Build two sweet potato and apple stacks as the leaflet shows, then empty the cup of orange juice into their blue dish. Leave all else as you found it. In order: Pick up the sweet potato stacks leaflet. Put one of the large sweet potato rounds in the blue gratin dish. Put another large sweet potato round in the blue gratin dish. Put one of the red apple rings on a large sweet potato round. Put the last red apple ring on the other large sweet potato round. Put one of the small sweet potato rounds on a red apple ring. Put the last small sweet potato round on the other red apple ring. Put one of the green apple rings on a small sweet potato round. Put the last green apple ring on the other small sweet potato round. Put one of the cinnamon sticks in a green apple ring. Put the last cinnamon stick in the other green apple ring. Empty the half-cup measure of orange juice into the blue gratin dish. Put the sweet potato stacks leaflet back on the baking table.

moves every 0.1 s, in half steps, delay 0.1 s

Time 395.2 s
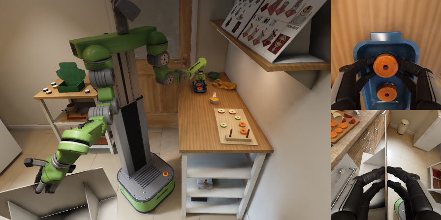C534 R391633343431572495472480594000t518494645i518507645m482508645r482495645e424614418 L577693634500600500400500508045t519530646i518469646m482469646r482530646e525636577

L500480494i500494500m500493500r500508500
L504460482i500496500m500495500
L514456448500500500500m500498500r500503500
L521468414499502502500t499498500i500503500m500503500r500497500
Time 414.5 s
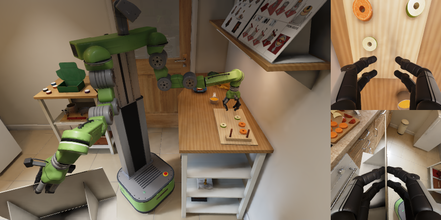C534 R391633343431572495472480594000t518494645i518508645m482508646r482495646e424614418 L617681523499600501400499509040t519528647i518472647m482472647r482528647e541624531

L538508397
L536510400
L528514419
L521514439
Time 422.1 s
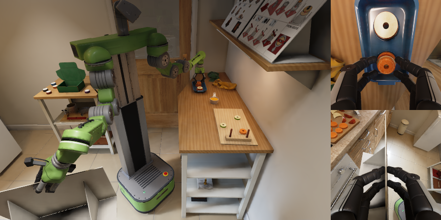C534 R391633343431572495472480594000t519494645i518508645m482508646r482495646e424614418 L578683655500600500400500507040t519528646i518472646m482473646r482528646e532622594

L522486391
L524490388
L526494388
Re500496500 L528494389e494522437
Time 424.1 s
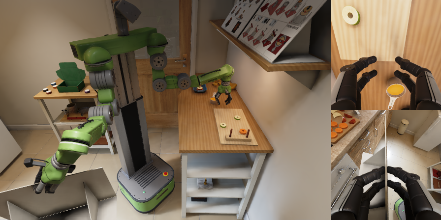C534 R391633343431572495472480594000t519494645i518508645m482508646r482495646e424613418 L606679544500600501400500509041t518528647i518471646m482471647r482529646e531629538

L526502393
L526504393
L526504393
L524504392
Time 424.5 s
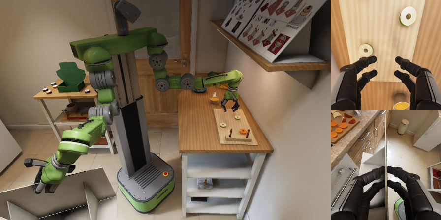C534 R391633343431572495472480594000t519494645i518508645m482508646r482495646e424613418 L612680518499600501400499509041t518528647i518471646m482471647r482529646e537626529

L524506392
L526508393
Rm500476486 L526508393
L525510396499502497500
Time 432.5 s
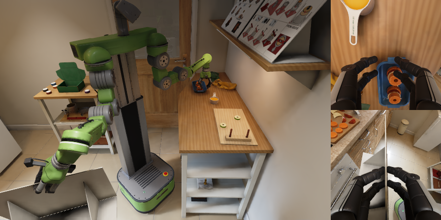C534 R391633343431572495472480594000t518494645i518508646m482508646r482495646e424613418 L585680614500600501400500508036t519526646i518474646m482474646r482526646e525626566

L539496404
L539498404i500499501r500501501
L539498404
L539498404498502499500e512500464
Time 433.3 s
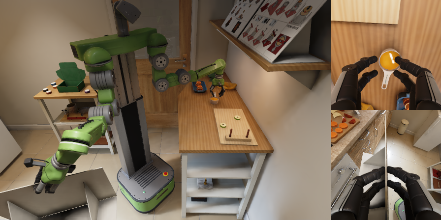C534 R391633343431572495472480594000t518494645i518508646m482508646r482495646e424613418 L603679572500600500400500508038t519527646i518473647m482473646r482527647e530625550

L539502404e529494465
L539504404
L539504404
L541506404
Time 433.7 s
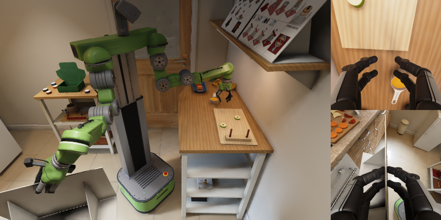C534 R391633343431572495472480594000t518494645i518508646m482508646r482495646e424613418 L611679551500600500400500508038t519527646i518473647m482473646r482527647e535624542

L539506404500502500500
L539508404
Rt501512494m499476485 L539510405
L537514409
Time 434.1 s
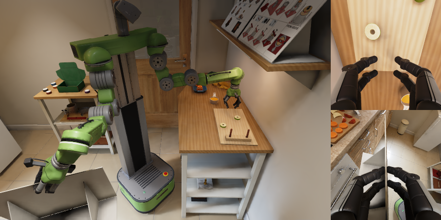C534 R391633343431572495472480594000t518494645i518508646m482508646r482495646e424613418 L619681533499600501400499509038t519527646i518473647m482473646r482527647e543621534

L530516426
L523516446
L512512472
Le501536496
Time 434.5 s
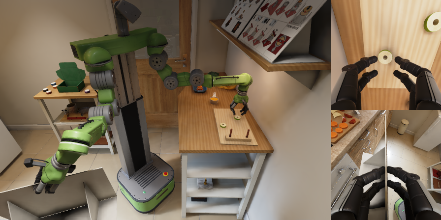C534 R391633342431572495472480594000t519494645i518508646m482508646r482495646e424613418 L627685514499600501400499509038t519527646i518473647m482473646r482527647e551618527

Le496536501
Le496530501
hold
hold
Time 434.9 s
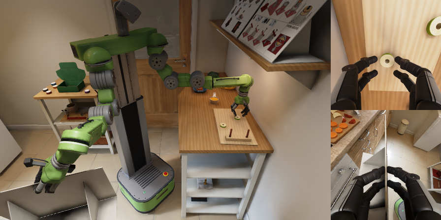C534 R391633343431572495472480594000t519494645i518508646m482508646r482495646e424613418 L627685513500600500400500509038t519527646i518473647m482473646r482527647e551621526

L496514501
L491528501
L491534501
L495528502
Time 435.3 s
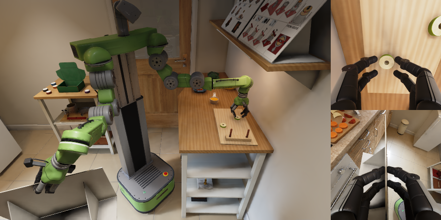C534 R391633343431572495472480594000t519494645i518508646m482508646r482495646e424613418 L627688513500600500400500509038t519527646i518473647m482473646r482527647e551623526

L497520503
L499510502t500498501i500504500m500502501r500496500
L499504502498502499500t500492501i500506500m500508501r500494500
Lt500490500m500510500
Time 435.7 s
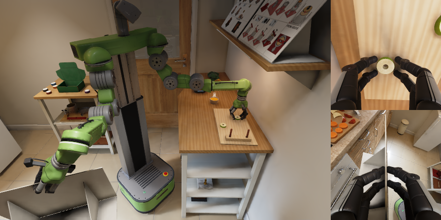C534 R391633343431572495472480594000t519494645i518508646m482508646r482495646e424613418 L626693513500600500400500509037t519527646i518474647m482473646r482526647e550625526

L497502501500504500500t499494500i500506500m500506500r500494500
L497502501i500502499m500502499r500498499
L497502501500504500500t500496498i500507498m500506498r500494498
L497500503t500492497i500511496m500511496r500490496
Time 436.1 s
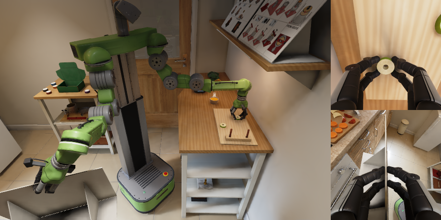C534 R391633343431572495472480594000t519494645i518508646m482508646r482495646e424613418 L627693513500600500401500511025t518520647i518479647m482479647r482521647e550626526

L495484513500502500500t500490496i500513495m500514495r500488496e496502505
L490466528i500512496e492500512
L480462559
L471468585m500510497
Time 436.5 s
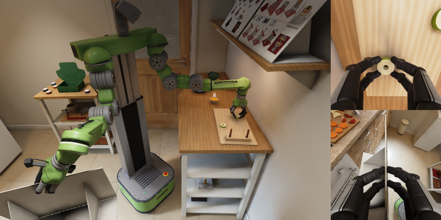C534 R391633343431572495472480594000t519494645i518508646m482508646r482495646e424613418 L626690515500600500401500513019t519517646i518482645m482482646r482518646e549626528

L466476600
L466478605
L466482605
L467482603
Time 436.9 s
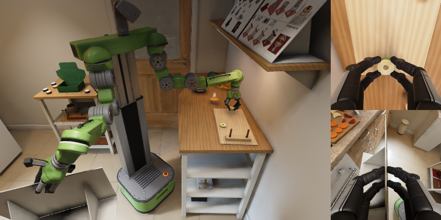C534 R391633343431573495472480594000t519494645i518508646m482508646r482495646e424613418 L619684535501600500401501513019t519517646i518482646m482482646r482518646e542628536

L467484603502498501500
L466486605
L466486605
L464484604e487502538
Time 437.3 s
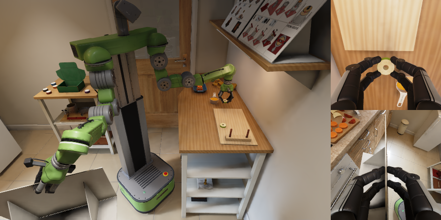C534 R391633343431572495472480594000t519494645i518508646m482508646r482495646e424613418 L613681553501600500401501512019t519517646i518482646m482482646r482518646e536628545

L465486602499498502500e489502538
L467488603e491500539
L467488603e493496540
L466488605
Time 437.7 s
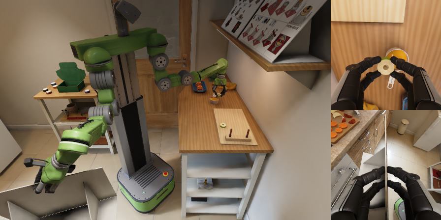C534 R391633343431572495472480594000t519494645i518508646m482508646r482495646e424614418 L605678578500600499401500511019t519517646i518482646m482482646r482518646e534628553

L464488604
L466490605
L464490604
L466490605
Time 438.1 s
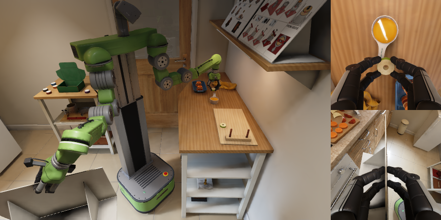C534 R391633343431572495472480594000t519494645i518508646m482508646r482495646e424614418 L598676599500600499401500511019t519517646i518482646m482482646r482518646e533627562

L467490603
L465492602503498499500
L464492604
L464494604
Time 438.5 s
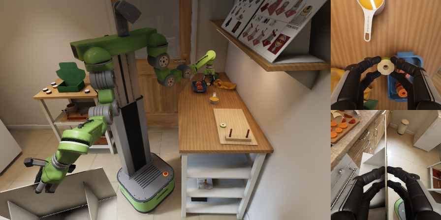C534 R391633343431572495472480594000t519494645i518508646m482508646r482495646e424614418 L591674621500600499401500511019t519517646i518482646m482482646r482518646e533624573

L464494604
L465496602
L467498603
L468502599500498500500
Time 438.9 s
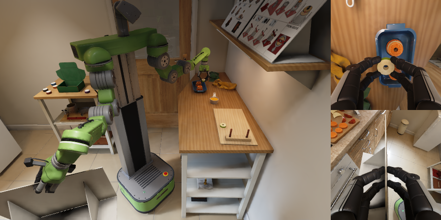C534 R391633343431572495472480594000t519494645i518508646m482508646r482495646e424614418 L584674643500600499401500510019t519517646i518482646m482482646r482518646e533619587

L471506583
Rm500476486r500520489 L479510562
L488508534
hold
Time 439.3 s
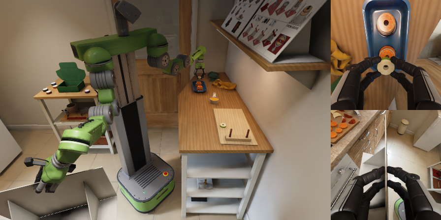C534 R391633343431572495472480594000t519494645i518508646m482508646r482495646e424613418 L578675660500600498400500510019t519517646i518482646m482482646r482518646e533612599

hold
L498500499503500499500
hold
hold
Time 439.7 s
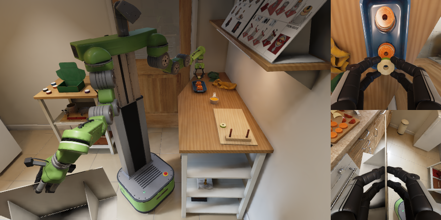C534 R391633343431572495472480594000t519494645i518508646m482508646r482495646e424614418 L578676662500600500400500510019t519517646i518482646m482482646r482518646e533612600

L497506490e498518493
L496514482e495530484
L496520480e493528483
L497520484e494522485
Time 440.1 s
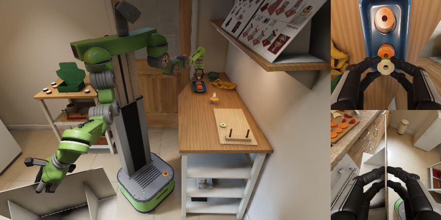C534 R391633343431572495472480594000t519494645i518508646m482508646r482495646e424614418 L578677660500600500400500510019t519517646i518482646m482482646r482518646e532615598

L496520488e497518490
L496520494t499495498i500507498m500508497r500492497e498514495
L498518499t500498499i500502499m500503499r500497499e501510498
L498516499t500501500i500499500m500499500r500501500e502508501
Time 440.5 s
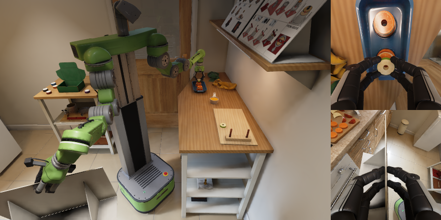C534 R391633343431572495472480594000t519494645i518508646m482508646r482495646e424613418 L578682657500600500400500510019t519517646i518482646m482482646r482518646e532619596

Re500498500 L498508499500498500500t500501500i500499500m500499500r500501500e502504501
Lt500502500i500499500m500498500r500502500e500500500
L497498501500498500500t500502500i500498500m500498500r500502500
L498496499500498500500t500506500i500494500m500494500r500506500
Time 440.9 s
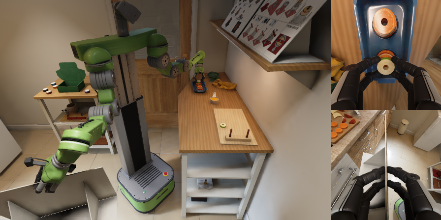C534 R391633343431572495472480594000t519494645i518508646m482508646r482495646e424613418 L578684657500600500400500509023t519519646i518480646m482480646r482520646e532620596

L499480491500498500500t499508500i500493500m500493500r500507500
L500462475t499506500m500495500r500505500
L504464440i500498501
L507476405r500500501e485536433
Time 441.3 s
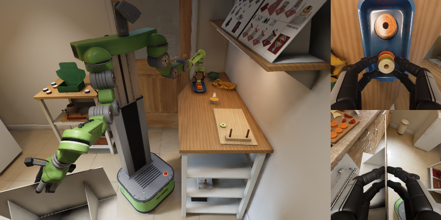C534 R391633343431572495472480594000t519494645i518508646m482508646r482495646e424613418 L578680655500600500400500508037t519526646i518474646m482474646r482526646e531620594

L509488387t500500501e485544425
L510492385
L510498385
L512498386
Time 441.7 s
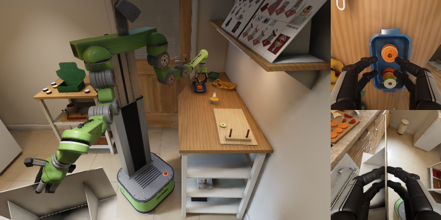C534 R391633343431572495472480594000t519494645i518508646m482508646r482495646e424613418 L580676634500600501400500508037t518527647i518474647m482473646r482526647e528628578

L511498388
L509500387
L510502385
L512502386497502501500
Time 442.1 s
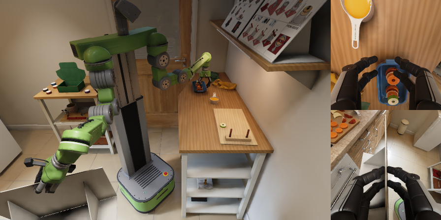C534 R391633343431572495472480594000t519494645i518508646m482508646r482495646e424613418 L583676610500600501400500508037t518527647i518474647m482473646r482526647e523631564

L512502386
L512504386
L512506386
L512506386e485512459
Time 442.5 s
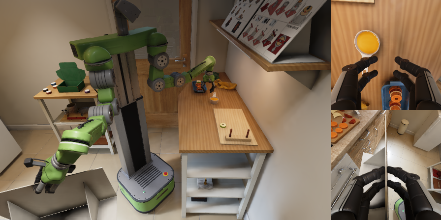C534 R391633343431572495472480594000t519494645i518508646m482508646r482495646e424613418 L586676586500600501400500508037t518527647i518474647m482473646r482526647e519632552

L512504386e488514462
Re501498498 L512506386e493514466
L512504386
L511508388
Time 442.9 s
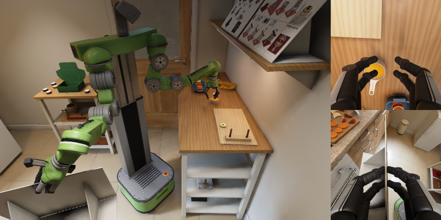C534 R391633343431572495472480594000t519494645i518508646m482508646r482495646e424613418 L588677562500600501400500508037t518527647i518474647m482473646r482526647e516634544

L511506388
L511508388
L511508388498502499500
L513508388
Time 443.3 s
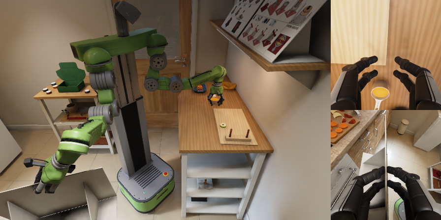C534 R391633343431572495472480594000t519494645i518508646m482508646r482495646e424613418 L591679538500600501400500508037t518527647i518474647m482473646r482526647e516633537

L513510388
L512512390
L510514389
L511514394
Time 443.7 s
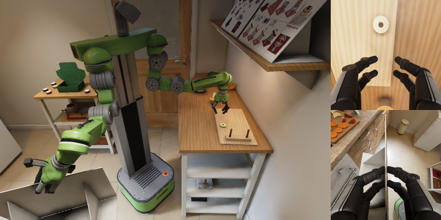C534 R391633343431572495472480594000t519494645i518508646m482508646r482495646e424613418 L594681514500600501400500509037t518527647i518474647m482473646r482526647e520632530

L509516412
L508518435
L503512465
hold
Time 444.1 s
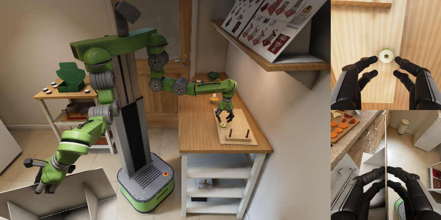C534 R391633342431572495472480594000t519494645i518508646m482508646r482495646e424613418 L596685494500600501400500509037t518527647i518474647m482473646r482526647e525631522

hold
hold
hold
L499500502
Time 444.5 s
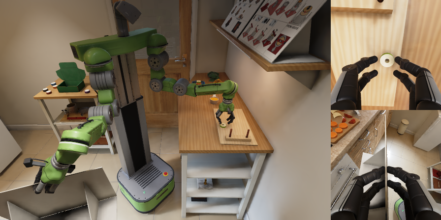C534 R391633343431573495472480594000t519494645i518508646m482508646r482495646e424613418 L596685493500600500400500509037t518527647i518474647m482473646r482526647e525632522

L497508501
L494522500
L493532502
L495532502
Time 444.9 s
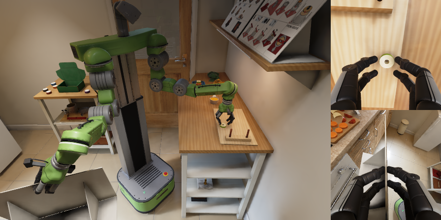C534 R391633342431572495472480594000t519494645i518508646m482508646r482495646e424613418 L595687493500600500400500509037t518527647i518474647m482473646r482526647e524633522

L499524504
L499514502
L499508502498502499500t500494500i500506500m500505501r500494500
Lm500510501
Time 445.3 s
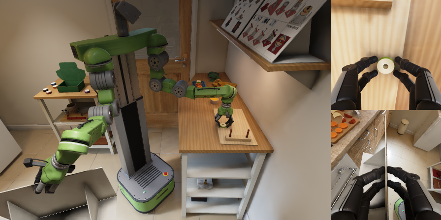C534 R391633343431572495472480594000t519494645i518508646m482508646r482495646e424613418 L595693493500600500400500509037t518527647i518474647m482473646r482526647e524635522

L499502504500502500500t500494500
L501502504500504500500t500494500i500506500m500506500r500494500
Lt500497499i500503499m500503499r500497499
L499502502500504500500t500494498i500508497m500507497r500492497
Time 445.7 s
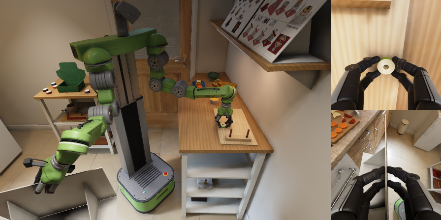C534 R391633343431573495472480594000t519494645i518508646m482508646r482495646e424613418 L595693493500600500401500511025t518521647i518479647m482481647r482521647e524636522

L499494510t500492496i500512495m500513495r500488495
L497480522t500491497i500513496m500514495r500488496
L495470547t500492497
L490472579m500511496
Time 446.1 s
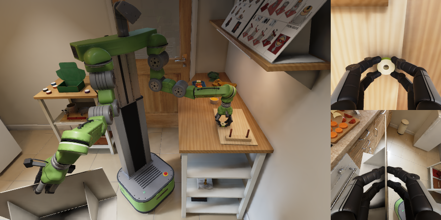C534 R391633342431572495472480594000t519494645i518508646m482508646r482495646e424613418 L595691494500600500401500513020t519518646i518482646m482483646r482519646e523635523

L486480601
L486484609499498502500i500510496
L488486610
L488486608
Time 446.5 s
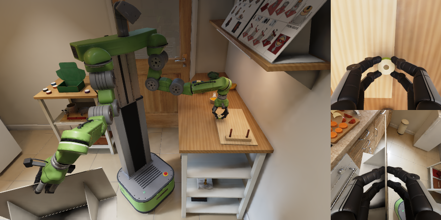C534 R391633343431573495472480594000t519494645i518508646m482508646r482495646e424613418 L592687513500600499401501513019t519518646i518483646m482483646r482518646e517635530

L488486610
L488486610
L486486609
L486488609502498501500
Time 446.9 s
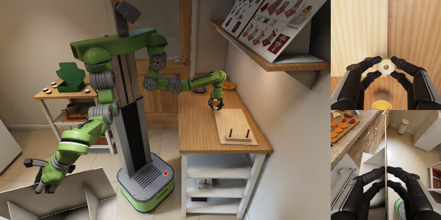C534 R391633343431572495472480594000t519494645i518508646m482508646r482495646e424613418 L590684535500600499401500512019t519518646i518483646m482483646r482518646e514634537

L486488609
L488488610
L488488610
L488488608
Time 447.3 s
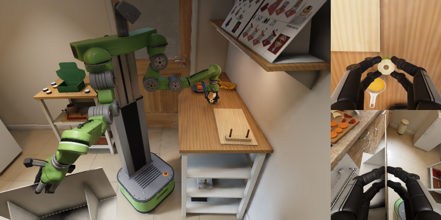C534 R391633343431573495472480594000t519494645i518508646m482508646r482495646e424613418 L587681558500600499401500512019t519518646i518483646m482483646r482518646e513634542

L486490607
L486490609
L486488609
L486488609503498499500
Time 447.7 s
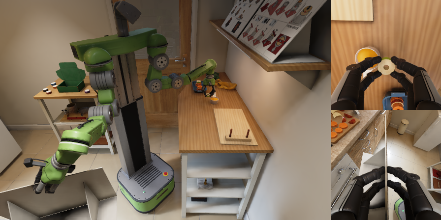C534 R391633343431572495472480594000t519494645i518508646m482508646r482495646e424613418 L584679581500600499401500512019t519518646i518483646m482483646r482518646e516633550

L486490609
L486490609
L486490609500498500500
L488490608
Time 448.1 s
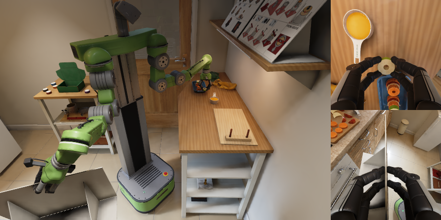C534 R391633343431572495472480594000t519494645i518508646m482508646r482495646e424613418 L581677604500600499401500511019t519518646i518483646m482483646r482518646e520631560

L488492608
L486494607
L488496597
L490498579
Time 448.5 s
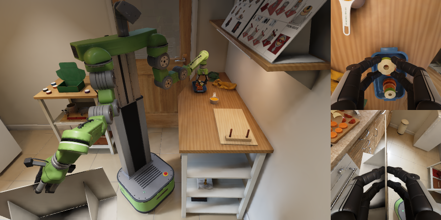C534 R391633343431572495472480594000t519494645i518508646m482508646r482495646e424613418 L579675626500600499400500510019t519518646i518483646m482483646r482518646e525626574

L495500551
L497500522
L499500504
hold
